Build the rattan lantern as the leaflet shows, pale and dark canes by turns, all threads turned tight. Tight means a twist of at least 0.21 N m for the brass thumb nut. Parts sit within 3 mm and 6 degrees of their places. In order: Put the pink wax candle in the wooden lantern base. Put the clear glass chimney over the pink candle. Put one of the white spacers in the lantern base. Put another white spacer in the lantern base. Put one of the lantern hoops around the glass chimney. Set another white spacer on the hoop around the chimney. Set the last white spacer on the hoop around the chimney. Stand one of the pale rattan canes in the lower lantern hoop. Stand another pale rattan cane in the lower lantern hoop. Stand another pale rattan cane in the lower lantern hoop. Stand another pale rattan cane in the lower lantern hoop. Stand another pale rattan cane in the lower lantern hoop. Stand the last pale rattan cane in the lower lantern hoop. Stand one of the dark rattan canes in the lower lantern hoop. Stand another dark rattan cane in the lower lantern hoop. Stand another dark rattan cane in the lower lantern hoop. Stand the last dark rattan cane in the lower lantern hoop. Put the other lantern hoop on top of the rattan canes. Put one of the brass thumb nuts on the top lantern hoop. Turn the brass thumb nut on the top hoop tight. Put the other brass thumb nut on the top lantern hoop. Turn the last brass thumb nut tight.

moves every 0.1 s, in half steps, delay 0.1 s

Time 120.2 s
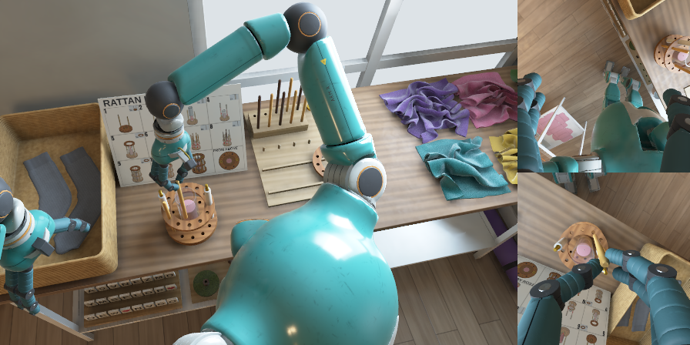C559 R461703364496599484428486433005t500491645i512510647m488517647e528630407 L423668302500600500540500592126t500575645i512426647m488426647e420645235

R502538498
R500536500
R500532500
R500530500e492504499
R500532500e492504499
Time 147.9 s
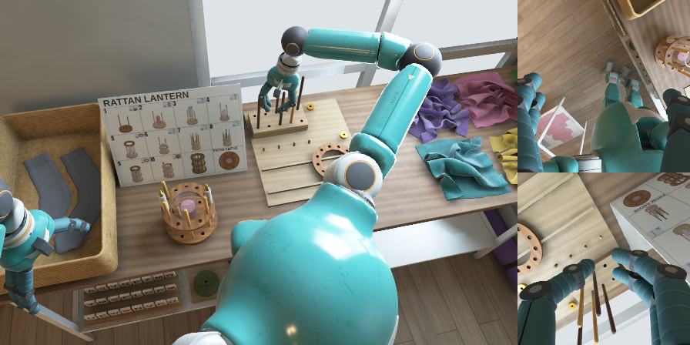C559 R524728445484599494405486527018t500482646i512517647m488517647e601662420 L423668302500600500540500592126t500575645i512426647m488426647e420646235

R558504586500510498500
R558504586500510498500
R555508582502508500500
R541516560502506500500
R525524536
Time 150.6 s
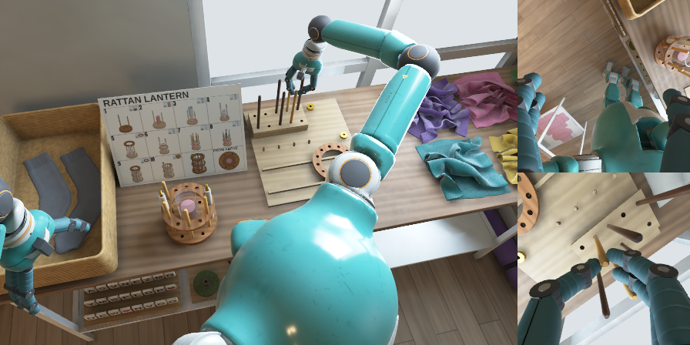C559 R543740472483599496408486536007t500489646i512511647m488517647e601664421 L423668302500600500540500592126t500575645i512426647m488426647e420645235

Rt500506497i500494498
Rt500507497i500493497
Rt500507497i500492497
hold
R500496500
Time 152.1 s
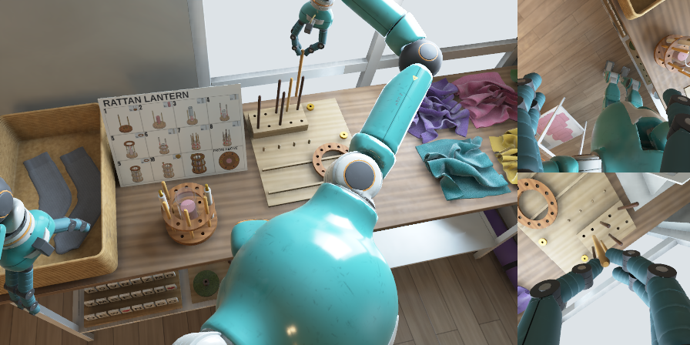C559 R543696471484599496407486535005t500491645i512510648m488517647e600660420 L423668302500600500540500592126t500575645i512426647m488426647e420645235

R454446457
R433484439
R422506430498498500500
R420514428e482486502
R422516428500498500500
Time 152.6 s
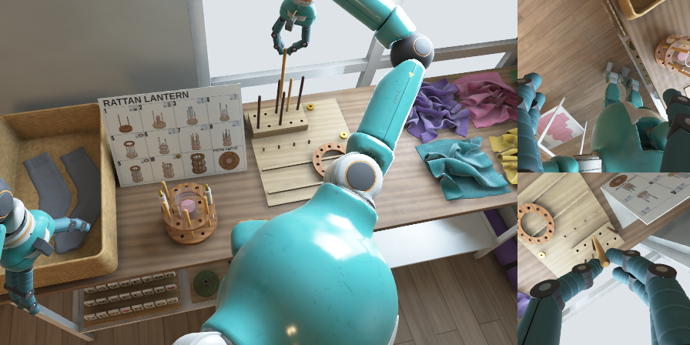C559 R527687456484599496407486533005t500491645i512510648m488517647e595657422 L423668302500600500540500592126t500575645i512426647m488426647e420645235

R422514428
R424518429
R422516428498498502500
R422514430
R422514430
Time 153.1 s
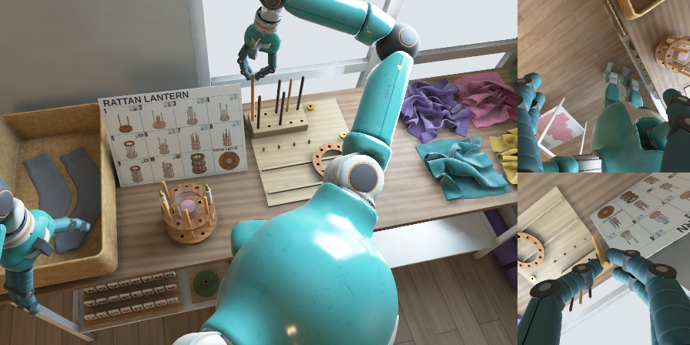C559 R505691437484599496406486532005t500491645i512510648m488517647e586653425 L423668302500600500540500592126t500575645i512426647m488426647e420645235

R424514429500498500500e439478506
R424516429e435476504
R422514428e429480503
R422514428e424482499
R422516428498498502500e420484496
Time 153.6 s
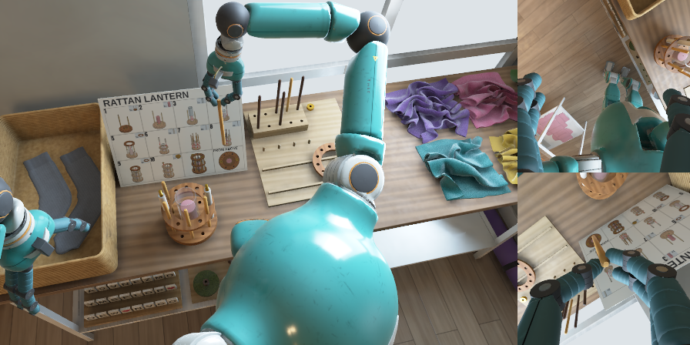C559 R483695417484599496406486531005t500491645i512510648m488517647e568648427 L423667302500600500540500592126t500575645i512426647m488426647e420645235

R422516430e418488492
R422514430e411488486
R428514433500498500500e417490482
R447520449e437494484
R467526469
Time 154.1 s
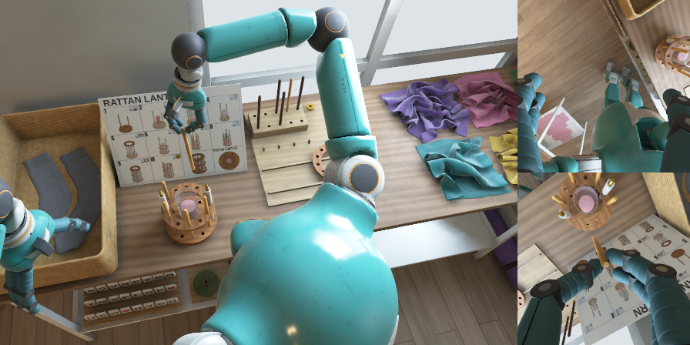C559 R463699398485599495405487529005t500491645i512510648m488517647e544644423 L423668302500600500540500592126t500575645i512426647m488426647e421645235

R483516486
R492508495
R498502498500500502500
hold
hold
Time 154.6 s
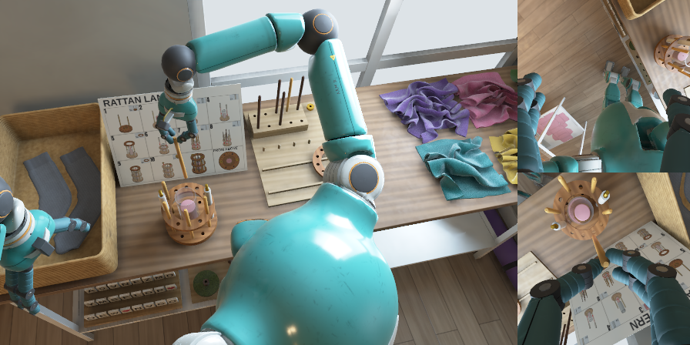C559 R459702395484599495405486529005t500491645i512510648m488517647e538644422 L423668302500600500540500592126t500575645i512426647m488426647e420645235

hold
R500514498498500502500
R500528496498500504500
R500534498
R500534500
R500534500
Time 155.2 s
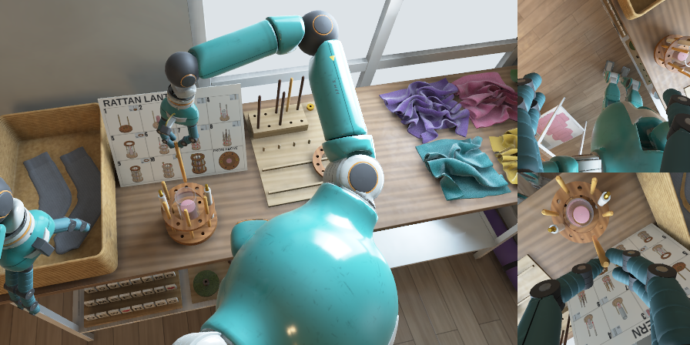C559 R459707395482598494406484529005t500491645i512510648m488517647e539646424 L423668302500600500540500592126t500575645i512426647m488426647e420645235

R500532500
R500532500
R500536500
R500548500e492512503
R500562500
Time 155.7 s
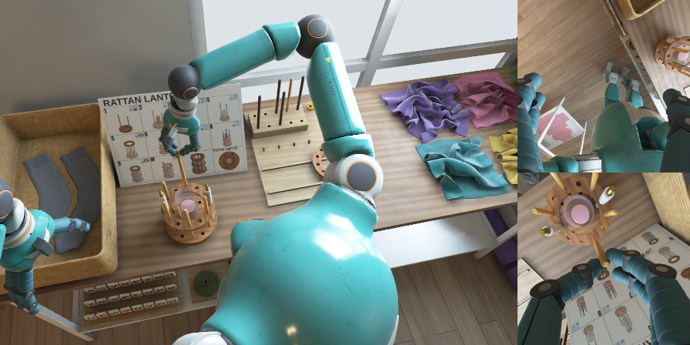C559 R459717395482598494406484529005t500491645i512510648m488517647e538650425 L423668302500600500540500592126t500575645i512426647m488426647e420645235

R500566500
R500564500
R500556500
R500544500
R500534500
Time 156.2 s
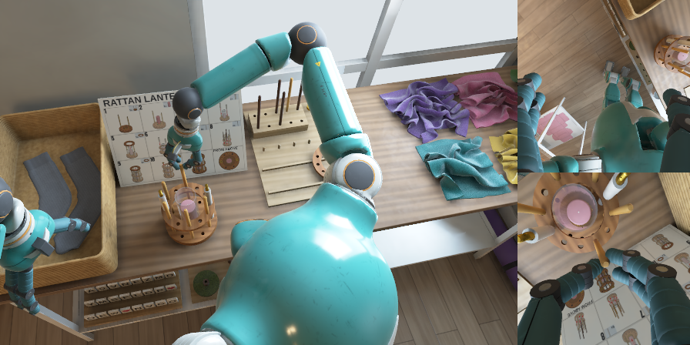C559 R458734395482598494406485530005t500491645i512510648m488517647e534657427 L423668302500600500540500592126t500575645i512426647m488426647e420646235

R500526500
R502516500
hold
R500500500
hold
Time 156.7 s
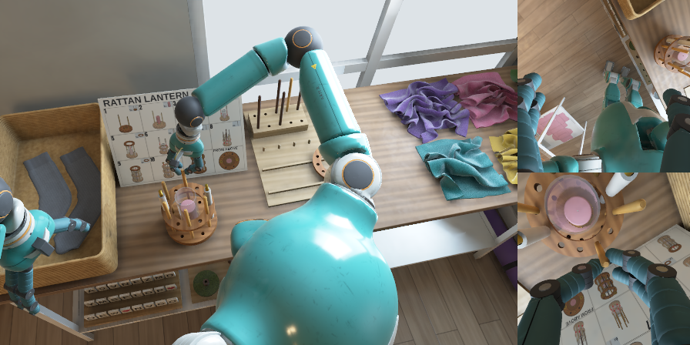C559 R458740395482598495406484530005t500491645i512510648m488517647e533660428 L423668302500600500540500592126t500575645i512426647m488426647e420646235

Rt500500501i500498499
Rt500500501i500499500
Rt500499500i500501500m500501500
R500500500t500499499i500502500m500503500
R500494500t500497499i500503500m500504500e500490496
R500468502t500496499i500504499m500505500
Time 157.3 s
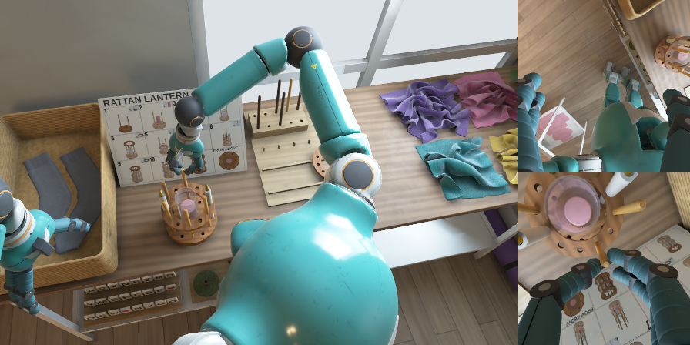C559 R458740395482598494406484530008t500489646i512512648m488518647e533660428 L423668302500600500540500592126t500575645i512426647m488426647e420646235

R502442504t500493500i500506499m500502500
R515426515500502500500i500504499m500499500
R527418531500504500500m500496500
R546434549500506500500m500496500
R558456564500506500500e579488510
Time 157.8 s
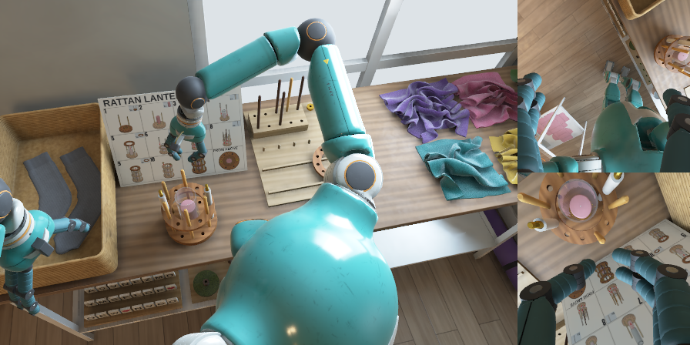C559 R462724399482598495406484531019t500482645i512517647m488520647e541653427 L423668302500600500540500592126t500575645i512426647m488426647e420645235

R563476572500506498500i500499500e582494508
R567490575500508498500
R567492575500508498500
R569496577500508498500
R567494577500508500500
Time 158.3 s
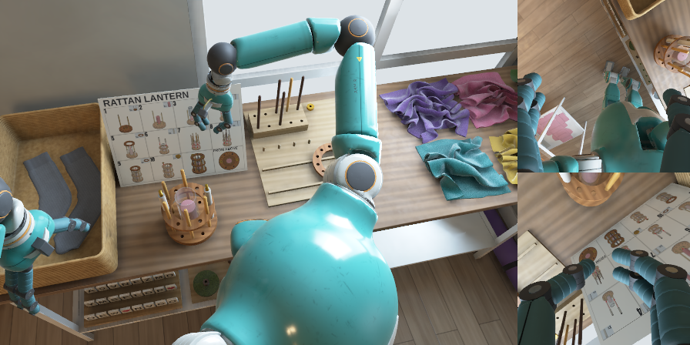C559 R480717418482598496408485537018t500482645i512517647m488517647e563653429 L423668302500600500540500592126t500575645i512426647m488426647e420646235

R567494577500508500500
R567494575500508498500
R567494575502508498500
R567492577502508498500e547506486
R567494577500508498500e542504486
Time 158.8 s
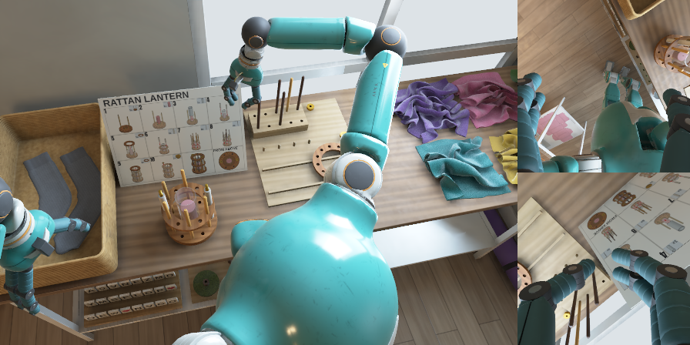C559 R499715439482598497412485544018t500482645i512517647m488517647e582658428 L423668302500600500540500592126t500575645i512426647m488426647e420646235

R565494574500508500500
R567494575500508498500
R567492577502508498500
R567494575502508498500
R567494575502508498500
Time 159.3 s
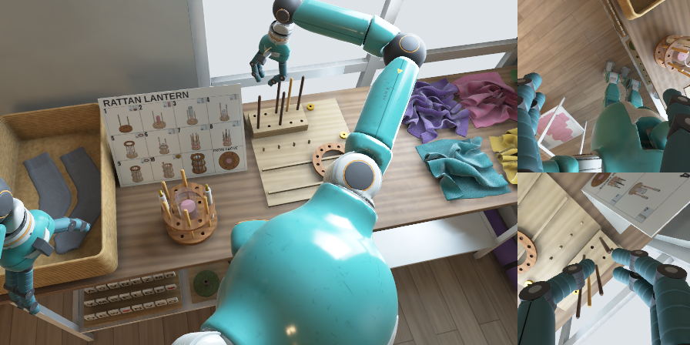C559 R518714460482598498415486551018t500482645i512517647m488517647e592660424 L423668302500600500540500592126t500575645i512426647m488426647e420646235

R567498575500508500500
R565510574500508500500
R560530568502508498500
R545558552502506498500
R529578535
